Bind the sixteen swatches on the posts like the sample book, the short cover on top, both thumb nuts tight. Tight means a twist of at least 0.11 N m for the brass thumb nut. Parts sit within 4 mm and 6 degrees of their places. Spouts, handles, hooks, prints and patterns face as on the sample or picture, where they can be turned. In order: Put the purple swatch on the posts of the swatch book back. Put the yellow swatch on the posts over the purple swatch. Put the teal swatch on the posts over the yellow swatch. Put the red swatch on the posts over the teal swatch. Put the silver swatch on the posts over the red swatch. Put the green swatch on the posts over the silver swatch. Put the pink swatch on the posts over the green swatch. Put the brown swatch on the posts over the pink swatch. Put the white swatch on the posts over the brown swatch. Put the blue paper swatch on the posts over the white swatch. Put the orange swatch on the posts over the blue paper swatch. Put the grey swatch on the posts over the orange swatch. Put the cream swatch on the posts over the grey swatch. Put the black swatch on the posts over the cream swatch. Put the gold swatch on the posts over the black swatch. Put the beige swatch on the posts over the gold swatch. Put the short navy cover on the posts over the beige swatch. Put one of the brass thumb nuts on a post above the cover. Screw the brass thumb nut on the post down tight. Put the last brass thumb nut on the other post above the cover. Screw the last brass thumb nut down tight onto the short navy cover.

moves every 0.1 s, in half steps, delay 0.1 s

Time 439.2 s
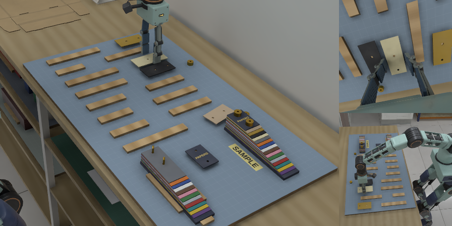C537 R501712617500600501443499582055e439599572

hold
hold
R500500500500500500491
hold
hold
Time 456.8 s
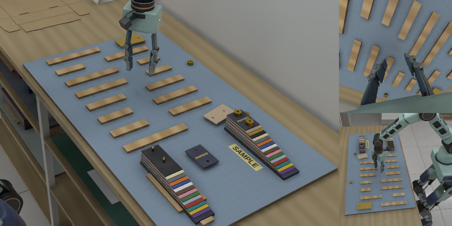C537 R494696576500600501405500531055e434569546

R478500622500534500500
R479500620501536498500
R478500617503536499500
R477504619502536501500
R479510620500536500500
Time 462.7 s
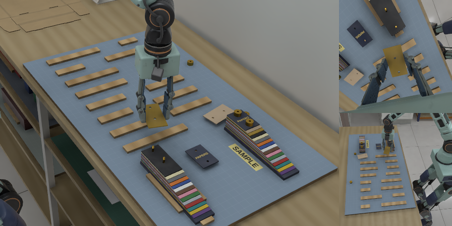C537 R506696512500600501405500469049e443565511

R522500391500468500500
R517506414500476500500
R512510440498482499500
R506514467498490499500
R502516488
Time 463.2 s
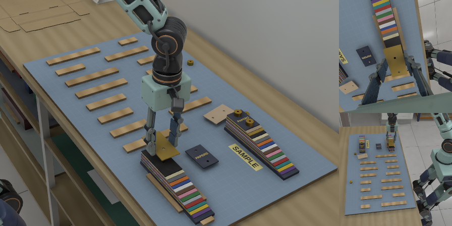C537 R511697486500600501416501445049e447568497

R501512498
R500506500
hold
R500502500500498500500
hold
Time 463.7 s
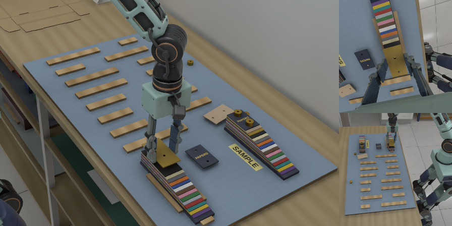C537 R512699484501600500417501444049e448570496

hold
hold
R500502500
R499504502
R499508502
R500510500
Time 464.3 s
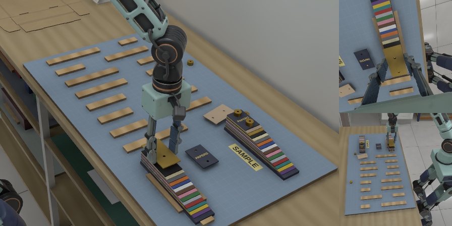C537 R512700484501600500417501444049e448570495

R500510500
R502508501
R500508500
R500508500
R500506500
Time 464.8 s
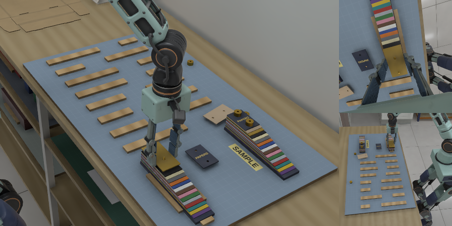C537 R512703485500600500417501444049e450571495

hold
hold
R500500500500500500510
R500500500500500500506
hold
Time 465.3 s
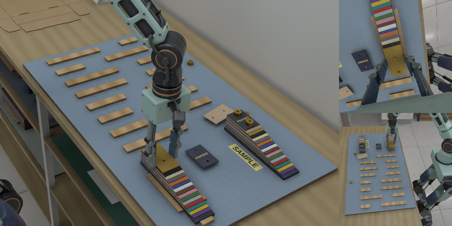C537 R512703485501600500417501444055e450572495

hold
hold
R500492500
R500482500
R503468504500504500500
R508462511500508500500
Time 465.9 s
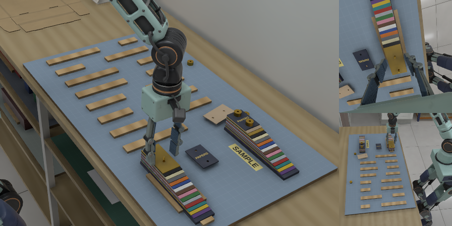C537 R512701485500600500417501444055e449571495

R519472528500518500500
R531486548500530500500
R545496568500544500500
R556500582500554500500
R558502590500558500500
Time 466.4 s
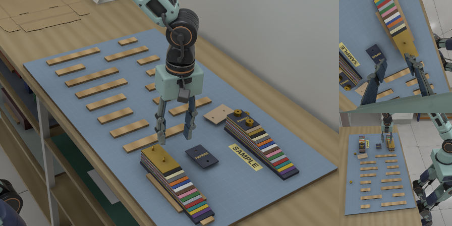C537 R520695497501600501405501470055e450571502

R560502591500560500500e531540569
R560500591500560500500
R560500591500560500500
R561500589500560500500
R560502591501560498500
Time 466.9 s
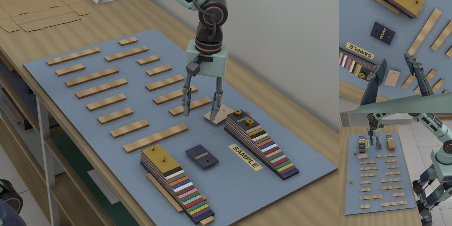C537 R537695522500600501404499527055e459582520

R557502588499556497500
R554502581499552497500
R541508563501542498500
R529514543501530498500
R515524522501516498500
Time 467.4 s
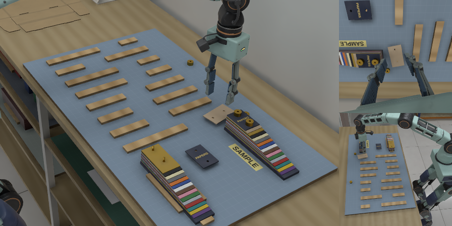C537 R550697543500600500426500568055e466601532

R507532508
R502534501
R503528499
R500518500
R500510500
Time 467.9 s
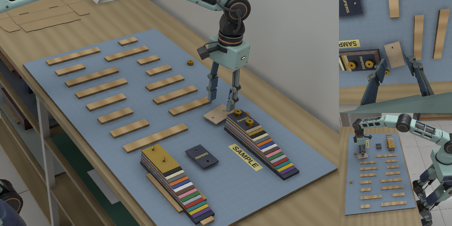C537 R552704545500600501429500571055e469608533

hold
hold
hold
R500502500
R500508500
R500516500
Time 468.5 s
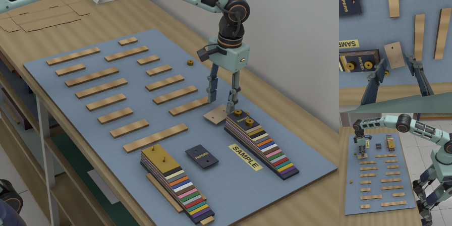C537 R552706545500600501429500571055e469609533

R500524500
R500528500
R500526500
R500518500
R500510500
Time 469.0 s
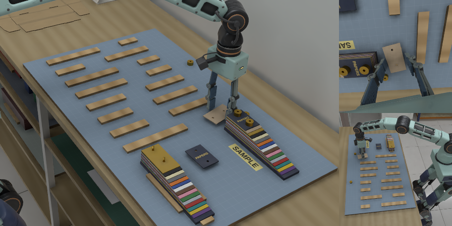C537 R552712545500600501429500571055e470612533

hold
hold
R500500500500500500491
hold
hold
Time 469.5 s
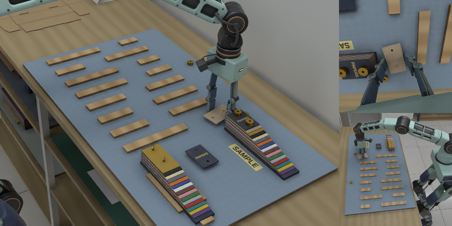C537 R552713545500600501429500571050e470613533

hold
hold
R500500500500500500496
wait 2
R500492500
R500480500
R500458500
R496440498500504500500
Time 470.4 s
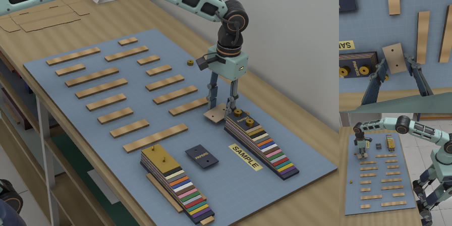C537 R552711545501600501429500571049e470611533

R491436488500512500500
R484444475499520502500
R473466458501534503500
R462486443502548501500e474442497
R454496434500554500500e471444498
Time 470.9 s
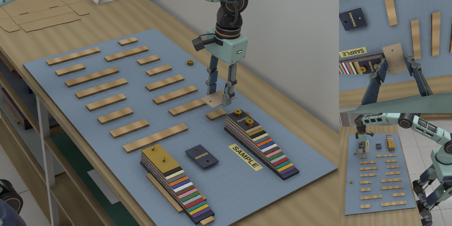C537 R548696540500600501442499581049e465598532

R452498433497556501500
R453500431499558502500
R453500431500558500500
R451500431499558502500
R450500432499560502500
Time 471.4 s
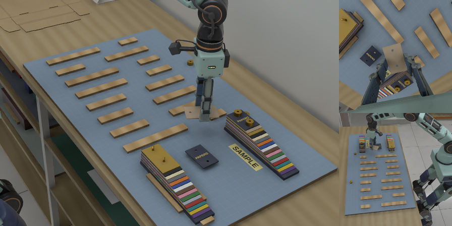C537 R535696521501600501492499600049e458584530

R453500431499560502500
R451498431499558502500
R453498431500558500500
R452500433500558500500
R454500434499556502500
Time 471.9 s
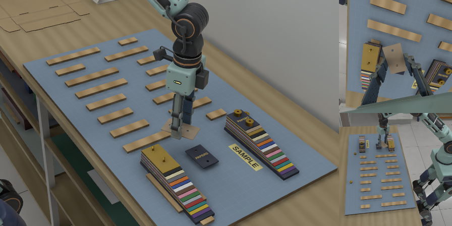C537 R522696502501600501548498588049e453577527

R456500438499552502500e495492497
R464504449499542502500
R474508463499530502500
R486514479500518500500
R495518493500508500500
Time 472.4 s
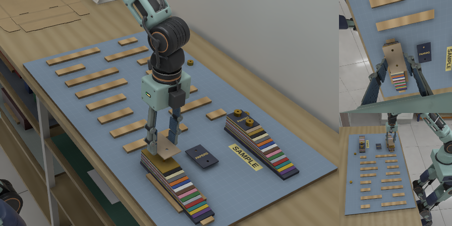C537 R511697488500600501581499559049e451574524

R498514499
hold
R500502500
hold
hold
hold
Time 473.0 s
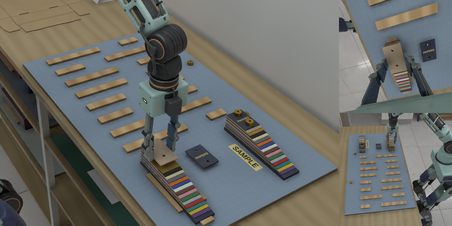C537 R510700486500600501583499556049e452575524

hold
R502504501
R502506501
R500508500
R498508499
R500508500
R500506500
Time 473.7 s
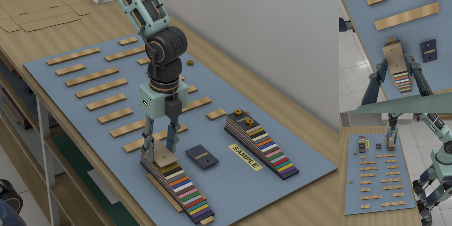C537 R510702487500600501583499556049e453576524

R500506500
R500506500
R500504500
hold
hold
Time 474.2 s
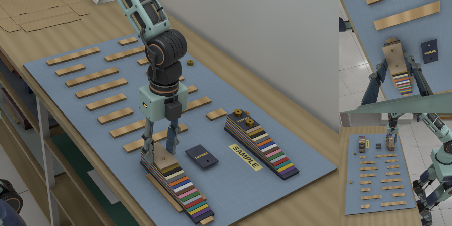C537 R510703487500600501583499556049e454577524

R500500500500500500510
R500500500500500500506
hold
hold
R500496500
R500490500
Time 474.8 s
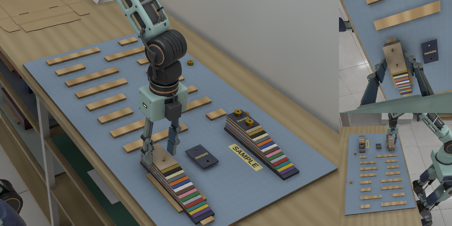C537 R510703487501600501583499556055e454577524

R502480501
R504468502
R514468508
R531482514500498500500
R550500525
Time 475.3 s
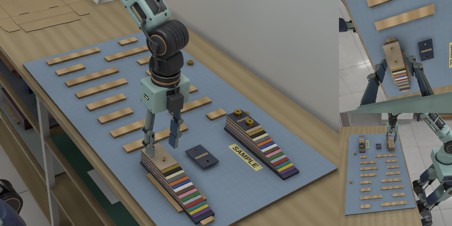C537 R511697487501600501583499556055e452575524

R572512534500498500500
R581520539500498500500
R579528535500498500500
R565530531
R545530522
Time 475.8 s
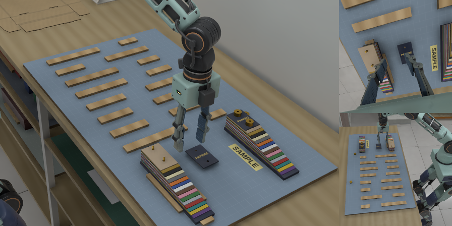C537 R530700496500600501582500558055e461587527

R526522511499498497500
R510512503
R504504502501500498500
hold
hold
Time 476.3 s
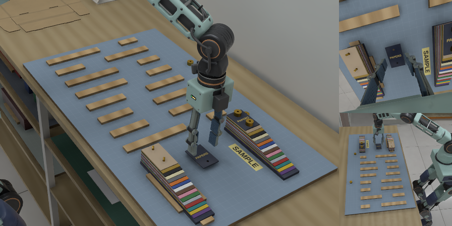C537 R537705499500600501581499558055e465594527

hold
R498502499
R498508499
R500516500
R500524500
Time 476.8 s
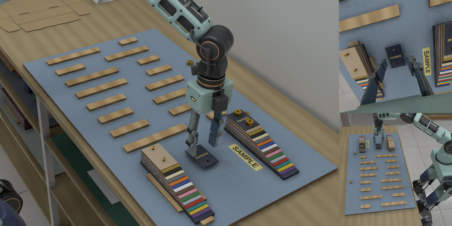C537 R537706499500600501581499558055e465594527

R500528500
R500526500
R500518500
R502510501
hold
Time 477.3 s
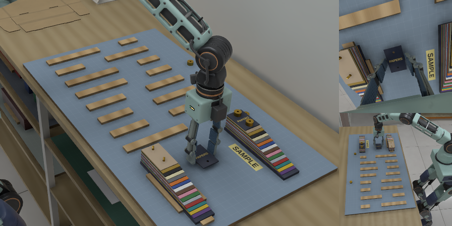C537 R537713499500600501581499558055e466597526

R500500500
R500498500500500500492
hold
R500500500
hold
R500500500500500500496
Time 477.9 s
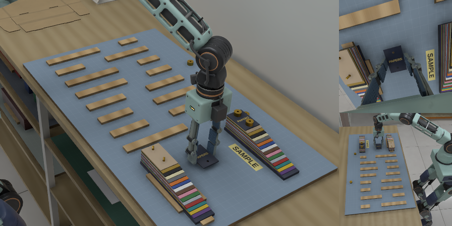C537 R537713499500600501581499558049e467598526

hold
hold
hold
R500494500
R498484499
R498464499
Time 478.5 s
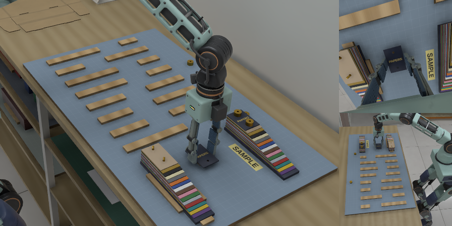C537 R537712499500600501581499558049e466597526

R495446497e484472509
R480436491
R460442485
R440458477500502500500
R424478468
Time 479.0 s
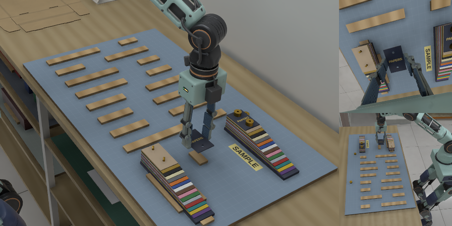C537 R530697497501600501581498558049e461587528

R417492464501502503500
R421500469501502503500
R438506476
R458510484499502502500
R480514491
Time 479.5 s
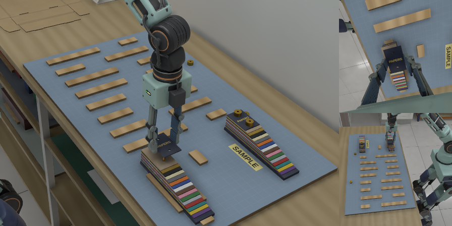C537 R511696489501600501582498557049e451574525

R493516496
R498512499
R500506500
hold
R500502500
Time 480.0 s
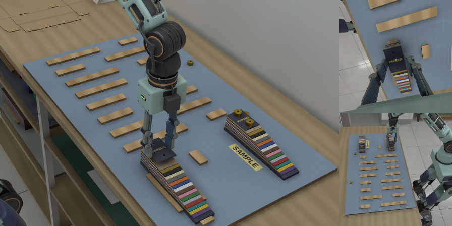C537 R509699488500600501583499556049e451574525

hold
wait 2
R498502499
R498504499
R500508500
R500510500
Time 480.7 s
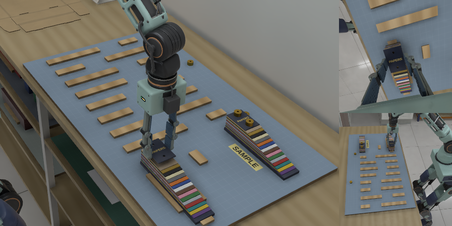C537 R509700488500600501583499556049e452574524

R500512500
R500510500
hold
R500500500
hold
